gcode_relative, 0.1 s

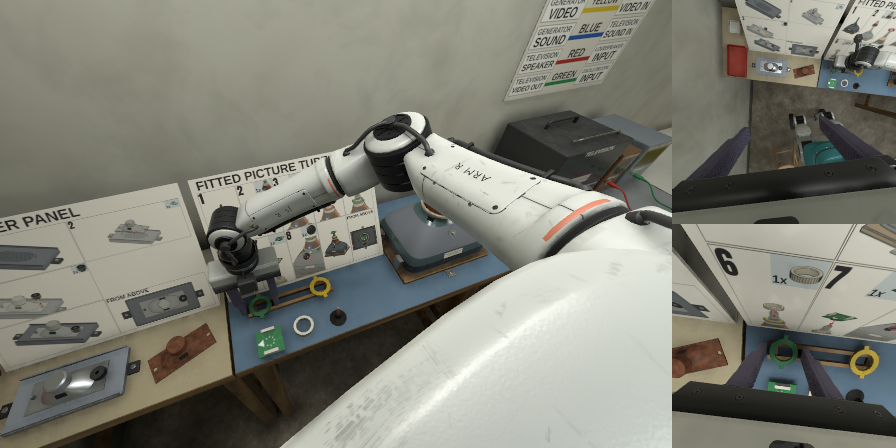R 494 -82 23, 0 0 -100, -28 -96 0, 64. L 364 242 545, 0 0 -100, 0 -100 0, 128. Base. Head -36 46. Camera 135 -47 615, 56 -40 -72, -58 -81 0

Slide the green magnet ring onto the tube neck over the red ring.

T1 G91 G1 X0.0 Y0.0 Z0.0 A0.0 B0.0 C0.0 S23.9
